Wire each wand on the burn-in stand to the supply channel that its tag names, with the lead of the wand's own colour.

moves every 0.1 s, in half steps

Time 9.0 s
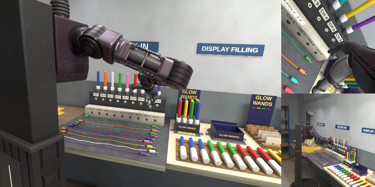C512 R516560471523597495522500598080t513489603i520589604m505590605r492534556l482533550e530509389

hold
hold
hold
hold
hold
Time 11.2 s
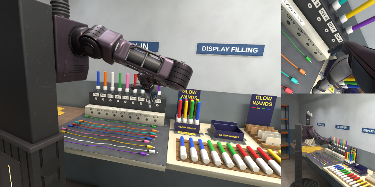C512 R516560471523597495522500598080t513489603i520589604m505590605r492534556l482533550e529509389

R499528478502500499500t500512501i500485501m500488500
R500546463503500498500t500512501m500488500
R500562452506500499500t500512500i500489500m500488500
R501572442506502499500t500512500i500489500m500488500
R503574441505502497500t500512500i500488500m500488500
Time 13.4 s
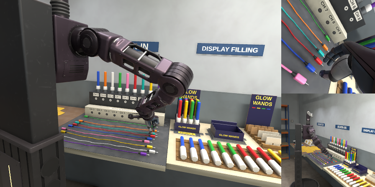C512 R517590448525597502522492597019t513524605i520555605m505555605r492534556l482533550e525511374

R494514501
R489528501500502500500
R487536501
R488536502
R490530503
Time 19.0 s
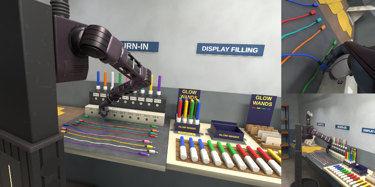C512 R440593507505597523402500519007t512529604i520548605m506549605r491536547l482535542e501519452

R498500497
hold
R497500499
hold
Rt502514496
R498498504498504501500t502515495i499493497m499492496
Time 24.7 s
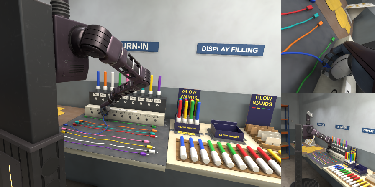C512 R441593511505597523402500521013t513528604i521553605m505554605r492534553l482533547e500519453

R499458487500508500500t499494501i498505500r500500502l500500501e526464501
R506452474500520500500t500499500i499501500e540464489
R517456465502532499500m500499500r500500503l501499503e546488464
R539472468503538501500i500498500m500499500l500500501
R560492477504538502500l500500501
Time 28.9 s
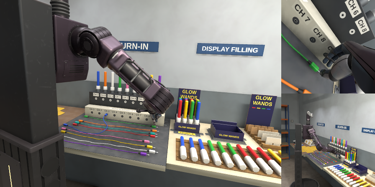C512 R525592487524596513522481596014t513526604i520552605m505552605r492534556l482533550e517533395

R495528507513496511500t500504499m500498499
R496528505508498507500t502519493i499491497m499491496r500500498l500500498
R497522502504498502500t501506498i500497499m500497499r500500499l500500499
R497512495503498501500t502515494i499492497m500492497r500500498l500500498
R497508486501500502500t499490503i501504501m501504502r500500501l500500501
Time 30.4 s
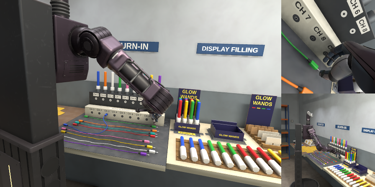C512 R526592486527596509523484596019t513523605i520556605m505555605r492534556l482533550e516533396

hold
hold
R498508504505496504500t500505500i500495500m500495500
R497514506509494508500
R497518506513494511500t500502500i500499500m500499500
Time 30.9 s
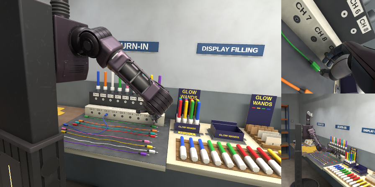C512 R525593487524596513522482596013t513527605i520552606m505552605r492534556l482533550e516534395

R496522505514492513500t501513496i499493498m500494498r500500499l501500499
R496522505510494510500t500501500i500499500m500499500r499500500l501500500
R497520502t501511496i499494498m500494498r500500499l500500499
R497514495501500502500t502517493i498491497m499491496r500500497l500500498
R496508489501500502500t499490502i500507501m500507501r500500501l500500501
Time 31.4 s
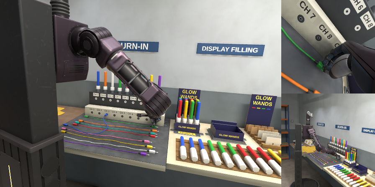C512 R524598488517596521520476595000t514538601i519548605m505544603r492534554l482533548e514536395

R497506486500500504500t499483503i500509501r500500501
R498504488500500507500t499479504i501509501
R498494492t500491501i501506500m500505501
R499482498497502502500t500499500i501504500m500504501
R502474503491504492500t500503499i500499500m500501500
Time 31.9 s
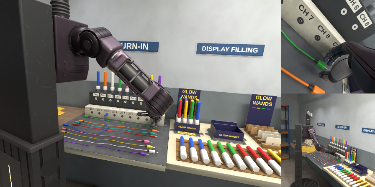C512 R524597486513597520522477595024t513520605i520558605m505556605r492534555l482533550e515534393

R503472505485506481500
R501476506484506479500t500502500i500497500m500499500
R501482506488506484500
Ri500499500
R498498501498500497500
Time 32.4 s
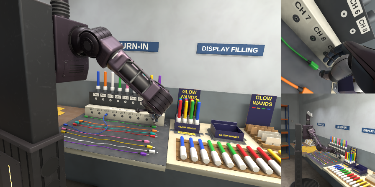C512 R525592486527596509524484596019t513523605i520555605m505555605r492534555l482533550e516534396

hold
hold
R498502501502496503500t500505500i500495500m500495500
R498506504506490506500
R498512504508482509500t500505499i499497499m500498499
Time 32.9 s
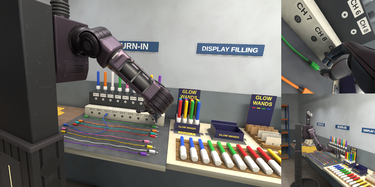C512 R525593487524596513519482597011t513527605i520551605m505551605r492534555l482533550e516533396

R497516506511478512500t502521492i498490496m499490495r500500498l500500498
R499516505511480512500t501508498i499496499m500496499r500500499l500500499
R498518504509486508500t502516493i499492497m500491497r500500498l500500498
R498518501505492504500t502513493i499492497m500494497r500500498l501500498
R498516501502496503500t499490503i501503501m500504502r500500502l500500501
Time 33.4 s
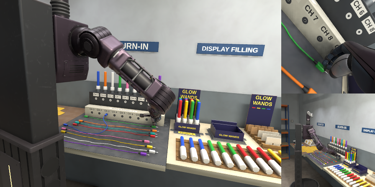C512 R525598488514596522507476597000t514540600i519546603m505544602r492534553l482533548e518531396

R498510501i501504502m500506503r500500502
R496506498
R496506493t499488504
R499508489t500487504
R498508488t500485505
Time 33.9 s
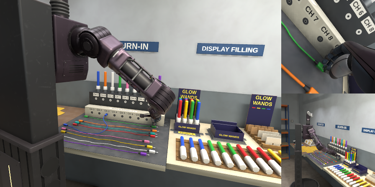C512 R524598487514596523507476597002t513535602i520550605m505550605r492534555l482533550e518531395

R498508485t500478504i500505500m500506500
R499504491499500503500t500488501i500506500
R499502491499500505500t500498499i500505500
R500502493500500507500t500503499
R499500494500502507500t500504499
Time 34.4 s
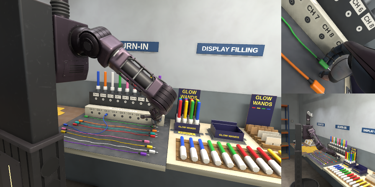C512 R525599485510597523508477597023t512521605i520557606m505556605r492534555l482533550e519530394

R498488497498502501500m500499500
R498474501496502493500t500501500
R501470506491504484500i500499500
R502474508488506479500e505494509
R501480509489506481500i500499500e502496512
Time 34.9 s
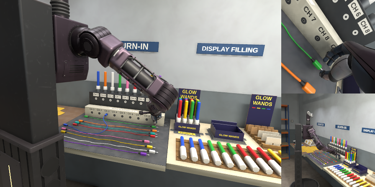C512 R525593485521597516510482598020t512523604i520556606m505555605r492534555l482533550e520529394

R501484506492504486500e501500509
R499492503495502491500
hold
hold
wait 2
R496506505506502506500t500505500i500494500m500495500
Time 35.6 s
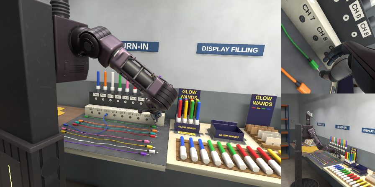C512 R526592486526596512510485598020t512523605i520556606m505555605r492534555l482533550e520529395

R495516507511502512500
R495522507512502514500t500503500i500497500m500498500
R495522507511502512500t501512497i499494498m500494498r500500499l501500499
R496524505509502508500t500501500i500499500m500499500r500500501l501500500
R497522502t501510497i499494498m500495498r500500499l500500499
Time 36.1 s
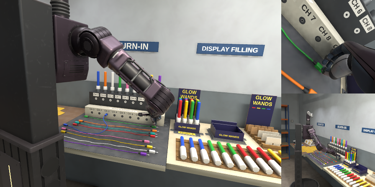C512 R525597488516596521514476596003t513533603i520548605m505548604r492534555l482533549e516533395

Rt500496501i500502501m500502501r500500501l500500501
R499506498t500496501
R500506496t500494502
R498504492i501502500
R497504490t500499500
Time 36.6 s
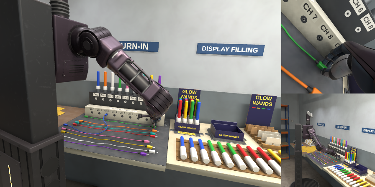C512 R524598487516596522514475596008t513528605i520549605m505550605r492534556l482533550e516534394

R499504489498502501500t500495500i500507500m500506500
R498506488498502504500i500507500
R499506489500500507500t500496500i499506500m500505500
R499504491501500509500
R499502494500500507500
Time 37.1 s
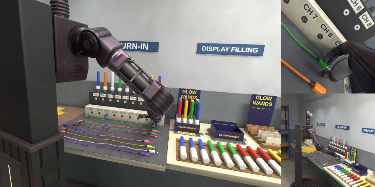C512 R524598485512597523516475596022t512523605i520558605m505558605r492534556l482533550e516533392

R498490497496500500500i500499500
R500476500493502492500i500498500m500498500
R502470503489504485500i500497500m500498500
R502472508486506480500m500498500
R501480509487506482500
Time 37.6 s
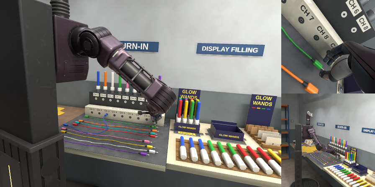C512 R525593485520597516517481597020t512523605i520556605m505556605r492534556l482533550e518531393

R501486506490506487500
hold
R498496501498500497500
hold
hold
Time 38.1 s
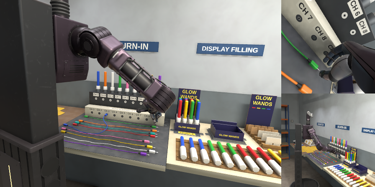C512 R526592486526596511518484597020t512523605i520556605m505556605r492534556l482533550e518531395

R490518506503498501500
R484536512506498499500
R485538511506498499500
R491532508
R495518503
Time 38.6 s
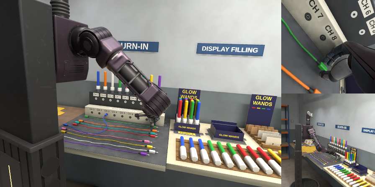C512 R523599488526595514516481597020t512523605i520556605m505556605r492534556l482533550e513537397

hold
hold
Rt501504500i500495500m500495500
hold
Rt501505500i500494500m500494500
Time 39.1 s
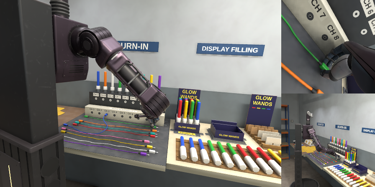C512 R523599488526595514516481597013t512526604i520552606m505552606r492534556l482533550e513537397

Rt501505500i500494500m500494500
Ri500494500m500494500
Rt501504499i500498499m500498499
Rt502511496i499495497m500496496r500500498l500500498
Rt503517493i498493496m499493495
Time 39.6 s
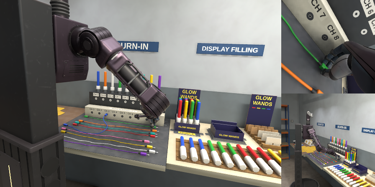C512 R523600488526595514516481597008t512528604i520549605m506549605r492534555l482533549e513537397

Rt503518493i498492497m499492496r500500497l501500498
Rt502515495m499493498l501500498
Rt502511497i499494498m500494498r500500498
Rr500500498l500500498
Rr500500498l500500498
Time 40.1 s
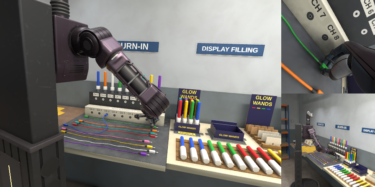C512 R523600488526595514516481597007t512529604i519549605m505549605r492534552l482533547e513537397

R498496501500498500500t502512496r500500498
R497480495499492498500
R497462490499484498500r500500498l500501498
R492450486496474498500
R485448486495466499500t501513496r500501498
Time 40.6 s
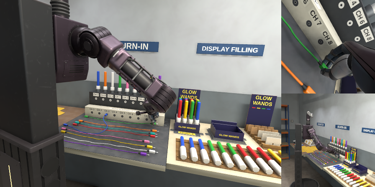C512 R522591486526595516502483598008t512529604i519549605m505549605r492533549l482534544e518531394

R478456490495462499500l500501499
R474470494496462498500t501515495i499492498m499493497
R471482498496462498500t502516494i499492497m499492496r499501499
R470488504495462499500t502514495m500493497l500501499
R468492504495460499500t502513495i499494497m500494497
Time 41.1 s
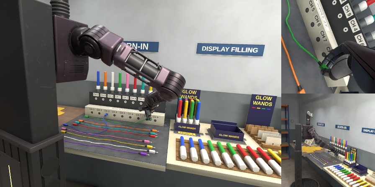C512 R515585485521596521467487594007t512529604i520548605m505549605r491535547l482535543e526519395

R468494504495460499500t502514495i499493498m500493497r500501499e522456534
R468496504496462498500t502513495i499494498m500494497e519454542
R468496504496462498500t502515495i499493498m500493497e516454544
R466496505495460499500t501513496i499494498m499494498r500501500
R466496505494460497500
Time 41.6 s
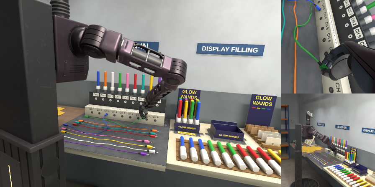C512 R507584487515596524436491576007t512529604i520549605m505549605r492536547l482535542e530507406

R468496504494462497500t502514495i499493498m499493497
R468498504494462497500t502513496i499494498m500494497
R466498505495462499500t502512496
R468502504495460499500
R471506510496460498500t501512496
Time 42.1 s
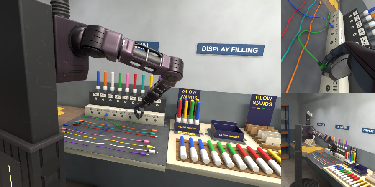C512 R499585488510597523413497549007t512528604i520548606m505549605r492536547l482535542e530505415

R476512514496462498500t501513495
R480520518496462498500
R487526521496464498500t501512496
R495528524496470498500t502514496
R500526521496478498500t502516495i499493497m499493497
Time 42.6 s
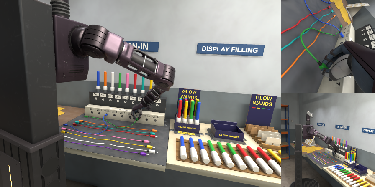C512 R496591494504597522402499520007t512529604i520548605m505549605r492536547l482535542e524513425

R500516512t502512496i499494498m500494497
R499506503
hold
Rt501512496
Rt501514495
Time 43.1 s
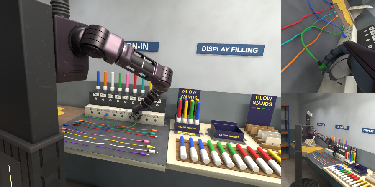C512 R496592495504598522402500518007t512528604i520548605m506549605r492536547l482535542e522515428

R498498504t502515495i499493497m499493497
R498496508
R498496508
R500498507
R501498511
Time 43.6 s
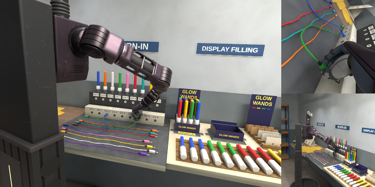C512 R496592496504598522402500518007t512529604i520548605m506549605r492536547l482535542e521515429

R501498513
R499498510
hold
Rt501517493i498492497m499492496
Rt501520492i498491497m499491496
